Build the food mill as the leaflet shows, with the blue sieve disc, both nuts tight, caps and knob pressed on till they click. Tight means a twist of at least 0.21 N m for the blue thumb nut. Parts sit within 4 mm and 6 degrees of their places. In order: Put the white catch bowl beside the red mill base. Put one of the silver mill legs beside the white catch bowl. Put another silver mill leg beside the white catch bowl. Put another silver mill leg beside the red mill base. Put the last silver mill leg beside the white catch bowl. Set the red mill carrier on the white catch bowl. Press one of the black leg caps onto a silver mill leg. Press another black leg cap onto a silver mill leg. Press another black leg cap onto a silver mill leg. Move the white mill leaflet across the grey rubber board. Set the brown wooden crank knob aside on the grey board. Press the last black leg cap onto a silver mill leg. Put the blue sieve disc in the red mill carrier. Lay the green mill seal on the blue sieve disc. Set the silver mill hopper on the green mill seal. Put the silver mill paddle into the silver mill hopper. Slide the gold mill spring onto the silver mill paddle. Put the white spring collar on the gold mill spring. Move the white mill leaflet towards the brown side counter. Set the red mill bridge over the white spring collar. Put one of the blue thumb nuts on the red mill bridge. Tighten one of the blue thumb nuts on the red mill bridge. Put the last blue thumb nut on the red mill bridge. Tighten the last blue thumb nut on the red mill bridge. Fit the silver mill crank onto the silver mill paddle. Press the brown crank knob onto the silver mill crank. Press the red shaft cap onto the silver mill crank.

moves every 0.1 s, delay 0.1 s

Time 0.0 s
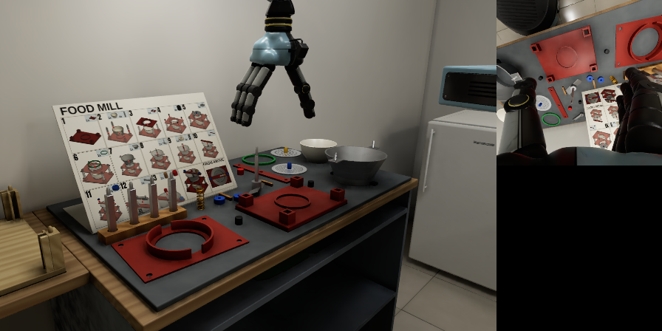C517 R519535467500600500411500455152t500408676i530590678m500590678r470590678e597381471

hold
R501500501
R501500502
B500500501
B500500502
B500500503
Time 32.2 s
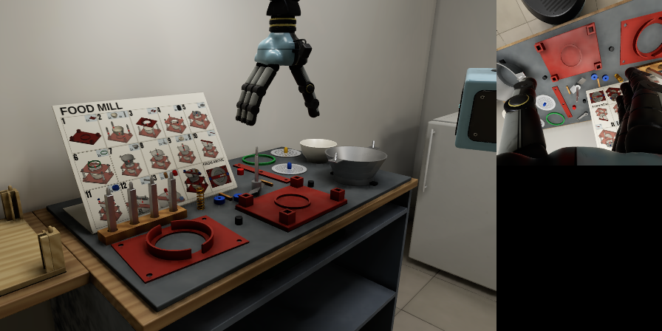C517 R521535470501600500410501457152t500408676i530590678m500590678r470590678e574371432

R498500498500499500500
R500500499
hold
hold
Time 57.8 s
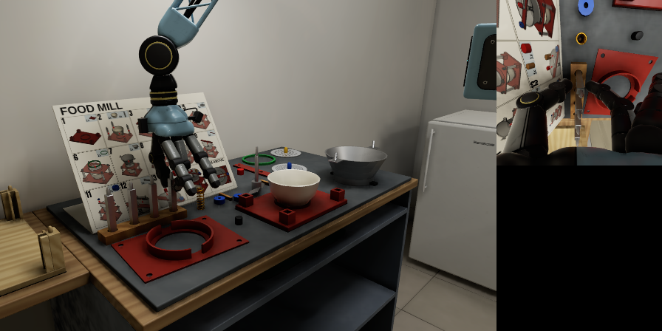C517 R458573454504600496571494429022t500476676i530624657m500521678r470623659e529416468

Rt500505500m500495500
Rt500505500m500495500
Rt500505500m500495500
Rt500502500m500499500
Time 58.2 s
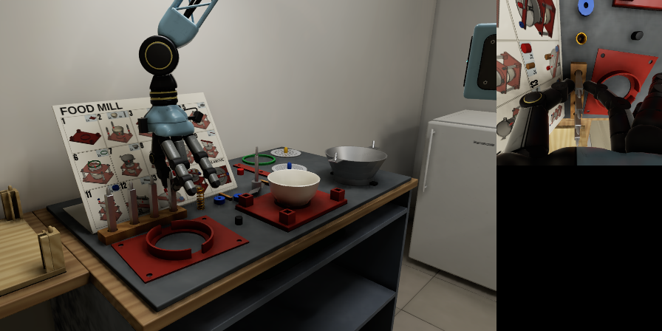C517 R458573454504600496571494429012t500481676i530625657m500516678r470623659e529416468

Rt500506497i500497502m500488495r500500499
Rt500514494i500493506m500477489r500497503
Rt500520490i500493506m500468483r500493506
Rt500519491i500492506m500470484r500492506
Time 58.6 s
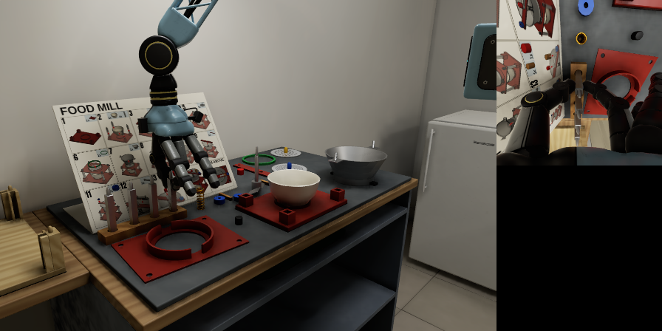C517 R458573454504600496571494429009t500482675i530622659m500514678r470620661e529416468

Rt500520491i500492506m500470484r500491506
Ri500492506r500493505
Ri500492505r500492505
Ri500492505r500492505
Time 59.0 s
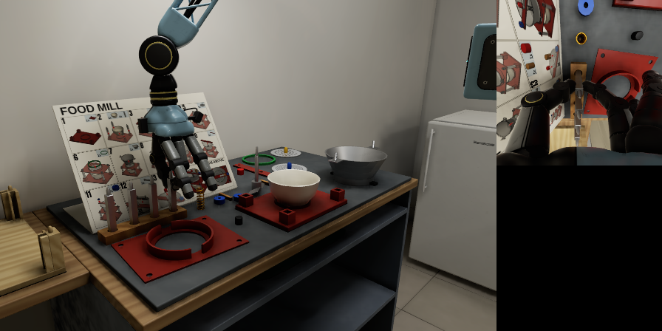C517 R458573454504600496571494429007t500483675i530611668m500514678r470611668e529416468

R500498500i500492505r500493504
R500492500i500492505r500494503
R500485500i500493504r500495503
R500480500r500495502
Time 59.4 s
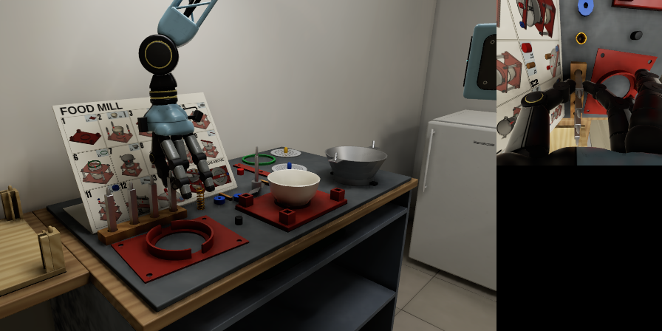C517 R458571454504600496571494429007t500483675i530601674m500514678r470602673e531414467

R502476501
R508469505500504500500
R517464510500510500500i500498500r500497501
R531471518500517500500
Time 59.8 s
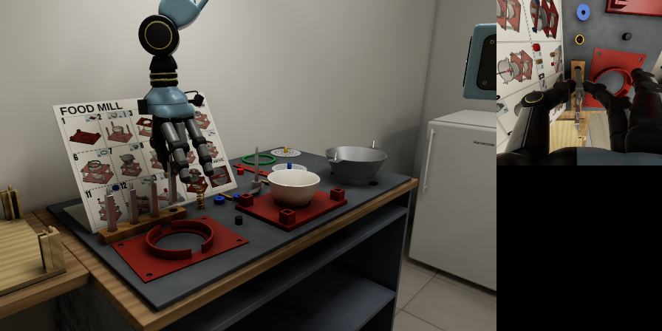C517 R460559455504600496567495426007t500483675i530598675m500514678r470597675e538403467

R542484524499524499500i500498501
R547495528499527499500
R548500529500527500500
R549503528500527500500
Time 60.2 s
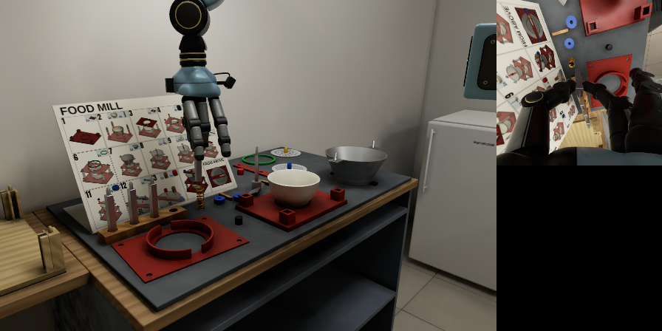C517 R478553466502600495537495407007t500483675i530596676m500514678r470595676e550392469

R549504528499528499500
R549504529499528499500
R549503529500527500500
R549503528500527500500
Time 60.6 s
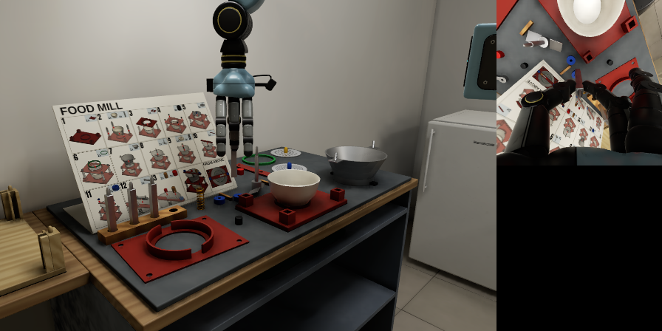C517 R496555477500600494501494400007t500483675i530596676m500514678r470595676e558388471

R549503528500527499500
R548504528500527499500
R548504527500527499500
R545503526500525500500
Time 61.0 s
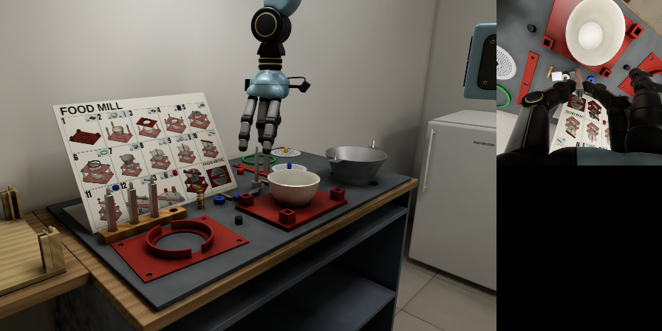C517 R520556491498600494456494410007t500483675i530596676m500514678r470595676e570384475

R541503523500522500500
R530505518500517499500
R518506510500511499500
R508504505
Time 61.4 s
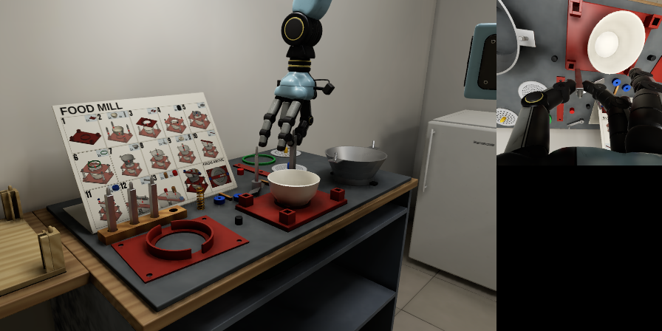C517 R535558500496600495431494428007t500483675i530596676m500514678r470595676e576384479

R503501502501501500500
hold
hold
R500499500500500500500
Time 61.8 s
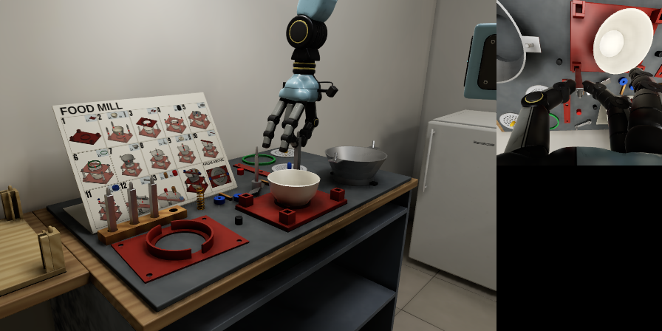C517 R536559501496600496430494429007t500483675i530596676m500514678r470595676e576384479

hold
hold
hold
R500501500
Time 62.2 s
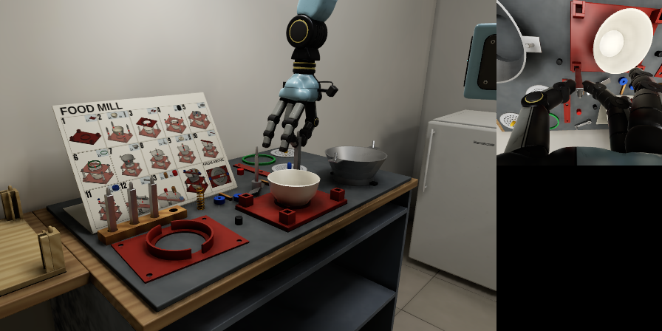C517 R536559501496600496429494429007t500483675i530596676m500514678r470595676e577384479

R501502500500501499500
R501504501
R501504501500501499500
R502504501
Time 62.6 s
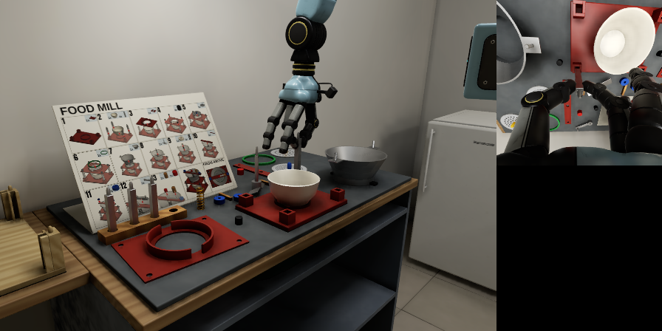C517 R536560501497600496429495430007t500483675i530596676m500514678r470595676e576384479

R501504500
R500505500
R500505500
R500505500
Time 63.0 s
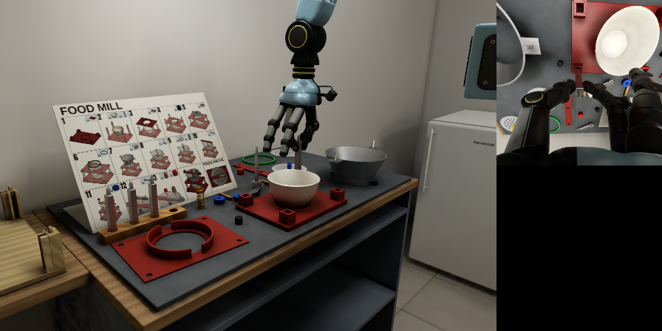C517 R537563502498600496428495430007t500483675i530596676m500514678r470595676e574386480

R500505500
R500505500
R500505500
R500507500
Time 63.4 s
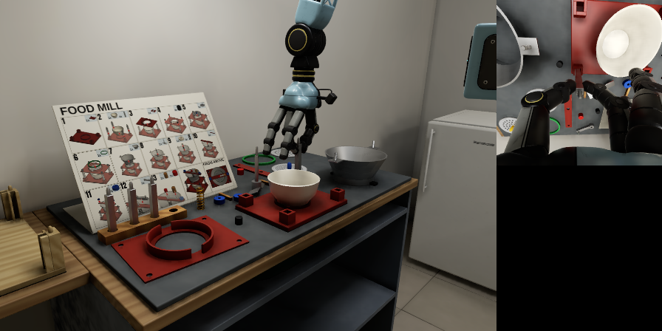C517 R537564502497600496428495430007t500484675i530596676m500514677r470595676e573387481

R500499500
hold
hold
R500500500
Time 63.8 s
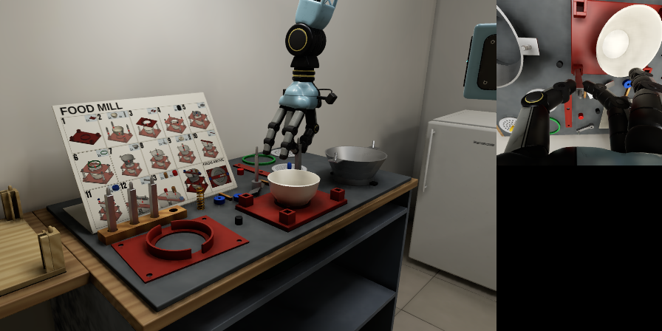C517 R537564502498600496428495430007t500484675i530596676m500514677r470595676e573387481

hold
hold
R500495500
R500490500
R500488500
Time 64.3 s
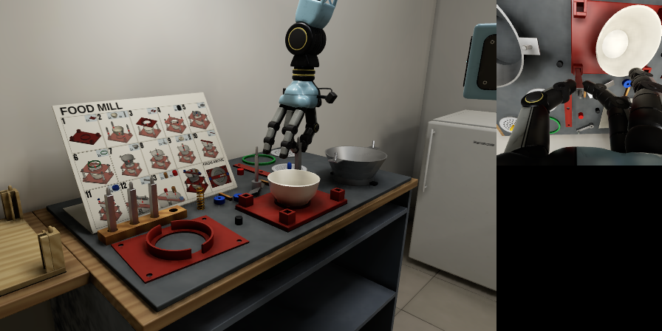C517 R537562502497600496428495430007t500484675i530596676m500514677r470595676e574386480

R500490500
R499494500
hold
hold
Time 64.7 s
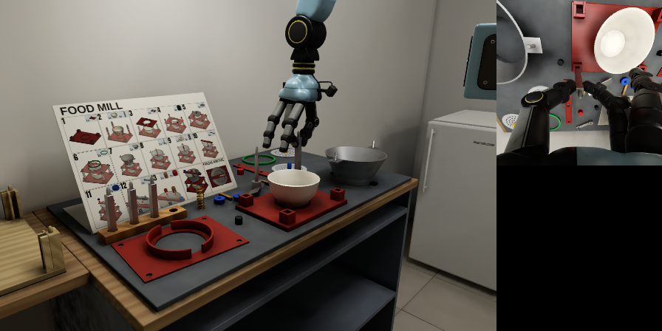C517 R536559502498600496428495430007t500484675i530596676m500514677r470595676e576384478

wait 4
R501501500
R501503499
R500505499
R500505499
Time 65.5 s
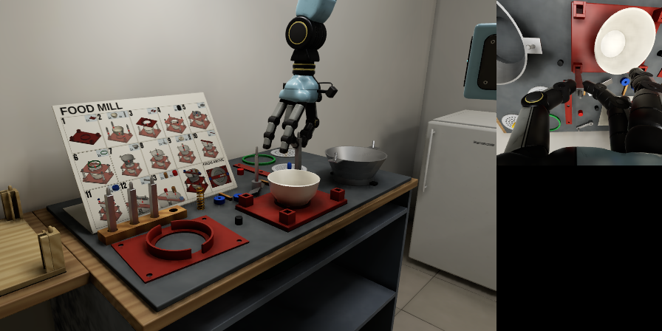C517 R536560502497600496428495430007t500484675i530596676m500514677r470595676e575385479

R500504499
R500504500
R500505500
R500505500
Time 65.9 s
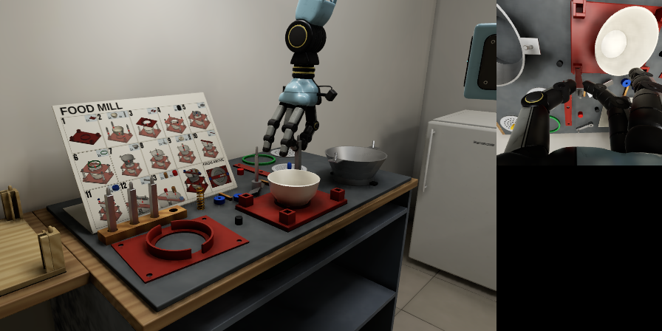C517 R536562501498600496428495430007t500484675i530596676m500514677r470595676e574386480

R500505500
R500505500
R500505500
R500505500
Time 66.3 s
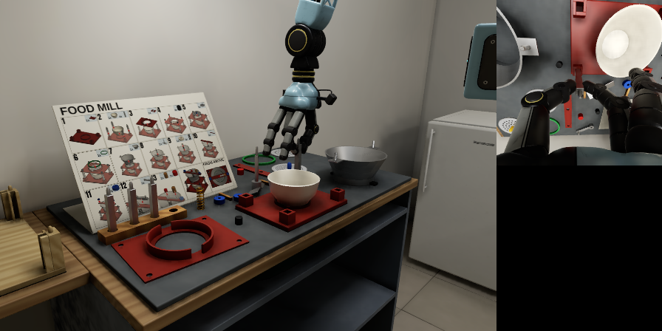C517 R536564501498600496428495430007t500484675i530596676m500514677r470595676e573388481

R500506500
R500506500
R500505500
R500505500
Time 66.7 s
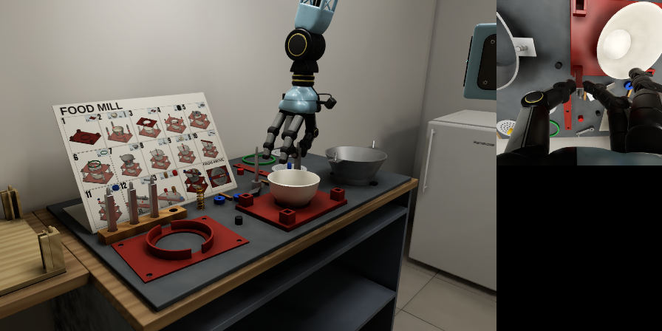C517 R536567501498600496428495430007t500484675i530596676m500514677r470595676e572389482

R500505500
R500505500
R500505500
R500506500
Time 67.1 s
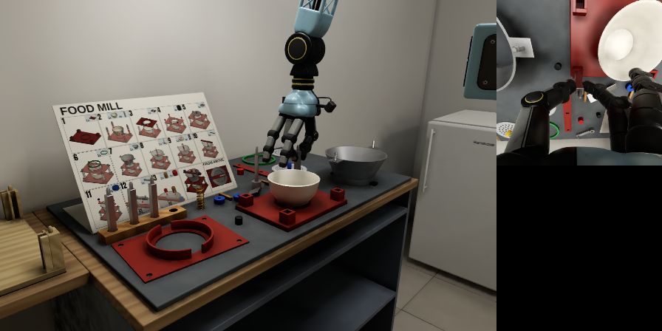C517 R536570501497600496428495430007t500484675i530596676m500514677r470595676e571392483

R500506500
R500505500
R500500500
hold
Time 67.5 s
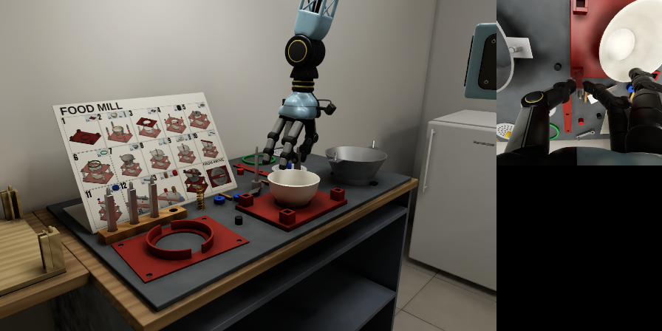C517 R536570502497600496428495430007t500484675i530596676m500514677r470595676e570392484

hold
hold
hold
hold
Rt500512495m500481492
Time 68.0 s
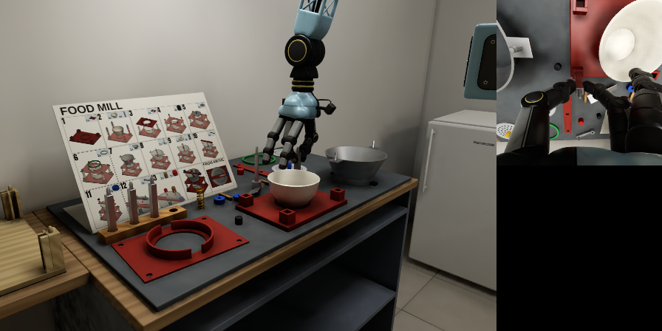C517 R536570502497600496428495430009t500483675i530596676m500516678r470595676e570392483

Rt500502499m500497499
Rt500499500m500501500
R500501499
Rt500499500
Rt500499500m500500499
Rt500496500m500503500
Rt500490500i500513493m500509500r500513493
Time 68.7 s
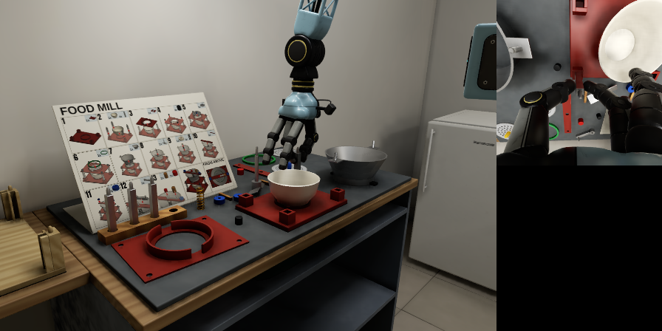C517 R536571501498600496428495430013t500481675i530596676m500517677r470595676e570392483

Rt500488500i500517490m500510500r500517491
Rt500493500i500516490m500507500r500517490
Rt500497501i500515489r500515490
Ri500513490r500513490
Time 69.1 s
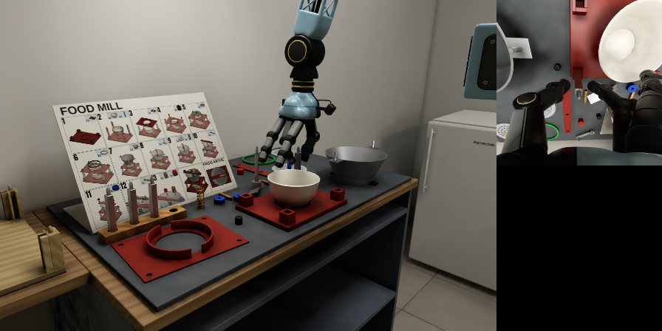C517 R536571501498600496428495430032t500471675i530614665m500526678r470614665e570392483

R500496500i500510492r500510492
R500489500i500506495r500506495
R501481500
R501477500
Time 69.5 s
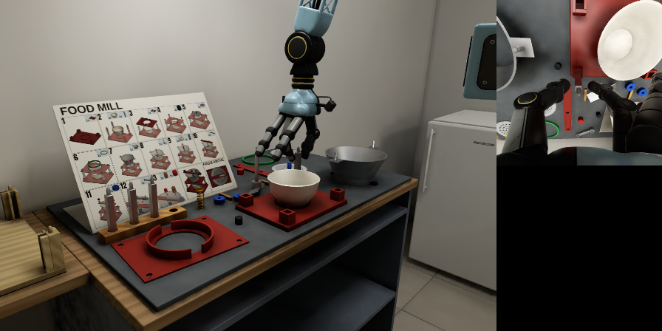C517 R536566501497600496428495430032t500471676i530624658m500526678r470624657e572389482

R496475497500497500500
R484474490500492500500
R472477483500486500500
R461487476500480500500
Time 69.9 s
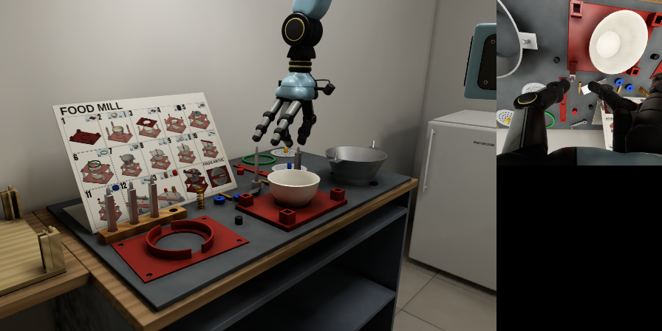C517 R530555497497600496437495422032t500471676i530624657m500526678r470624657e574382475

R455497473500477500500
R452502471500477500500
R453503471499477500500
R453503471499476500500
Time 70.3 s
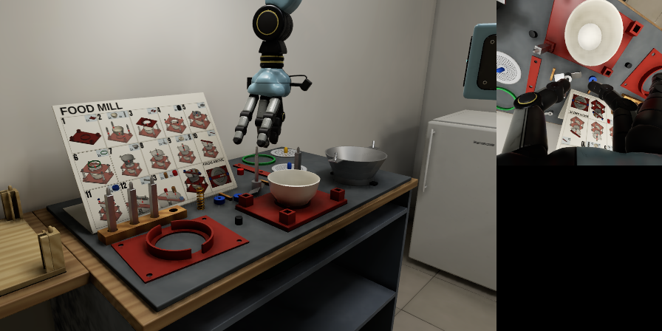C517 R511555485500600495468495406032t500471676i530624657m500526678r470624657e564384472

R453504472500476500500
R453504470500476500500
R453504470500477501500
R454504471500477501500
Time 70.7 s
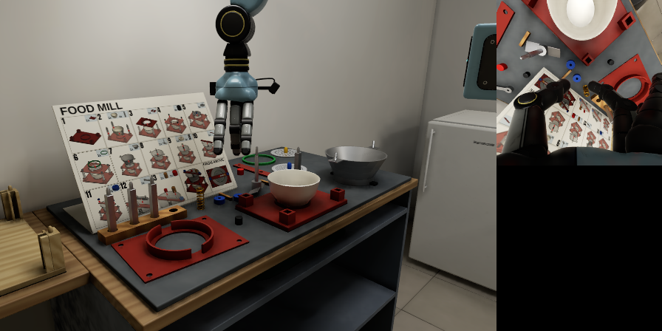C517 R491557472501600495504495400032t500471676i530624657m500526678r470624657e552391469

R454504472500476501500
R453503471500476500500
R453503471500477500500
R454504471500477501500
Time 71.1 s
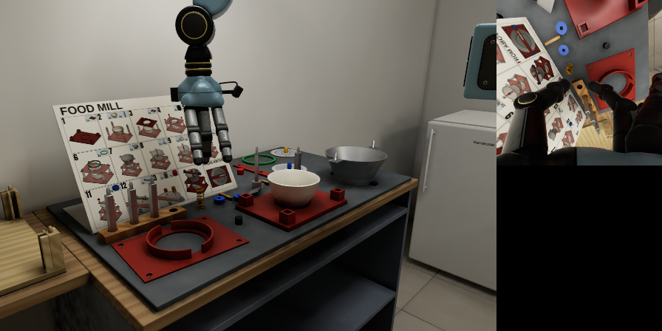C517 R471558459503600495539494408032t500471676i530624657m500526678r470624657e541399467

R456504472499477501500
R458503473499479500500
R465504478500482500500
R476506484500488501500
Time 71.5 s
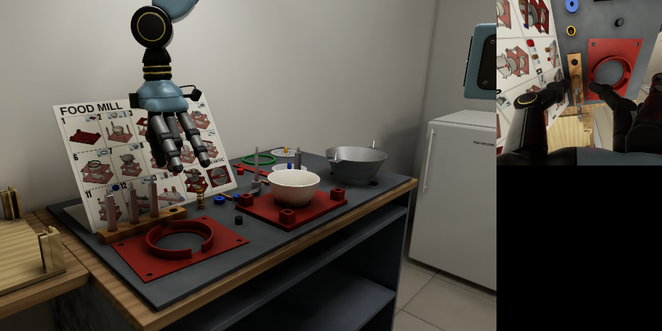C517 R455560448505600495563493423032t500471676i530624657m500526678r470624657e533407465

R486505491500493501500
R494503497
hold
hold
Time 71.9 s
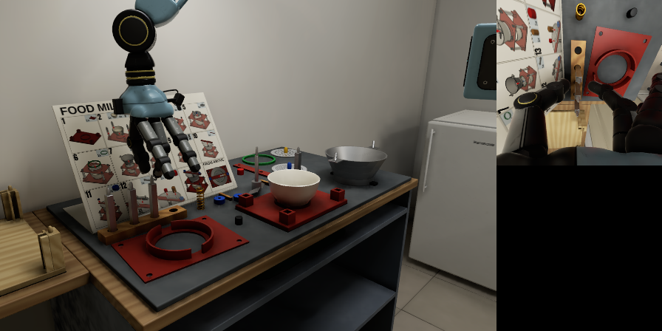C517 R449562445505600496570494429032t500471676i530624657m500526678r470624657e528413463

hold
hold
hold
hold
R500507500t500503500m500498501
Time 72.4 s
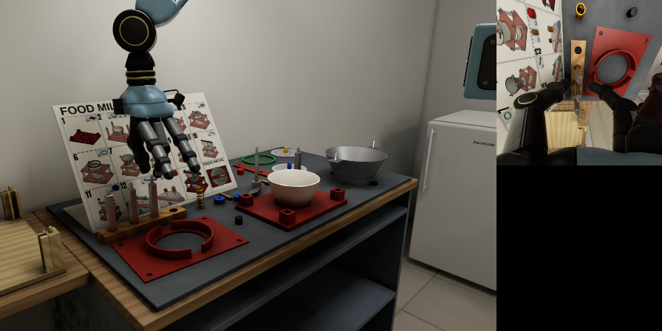C517 R449561445505600496570494429032t500471676i530624657m500526678r470624657e528412463

R500515500t500501500m500499500
R500520500t500506498i500498502m500492498r500498502
R500521499t500502500i500501500m500499500r500501500
R500518499t500503499i500500501m500496499r500499500
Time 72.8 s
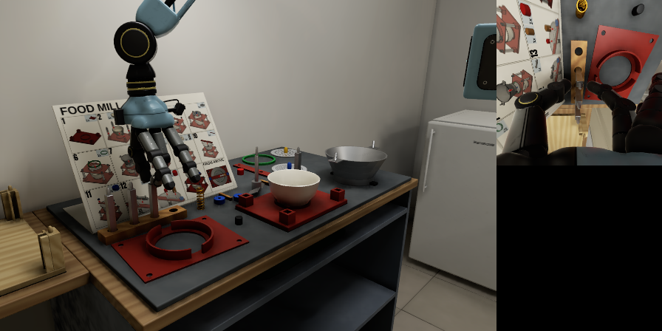C517 R449569445505600496570493429024t500475675i530624658m500522677r470624658e525417463

R500514500t500509498i500496503m500487496r500497503
R500507501t500501500i500500499m500498500r500500499
Rt500506498i500497502m500491497r500501499
Rt500496502i500503497m500508503r500504496
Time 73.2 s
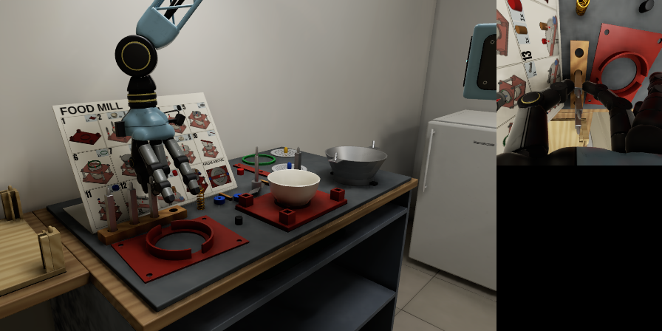C517 R449573445505600496570494429014t500479674i530622659m500516676r470622659e524420463

Ri500503498
Ri500503498m500508503
Rm500503501
Rt500501500m500499500
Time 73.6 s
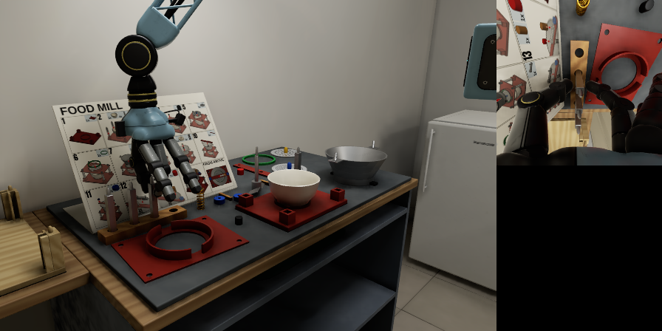C517 R449573445505600496570494429024t500476676i530625657m500523678r470625657e524420463

Rt500505500m500495500
Rt500506500
Rt500506500m500495500
Rt500506500m500494500
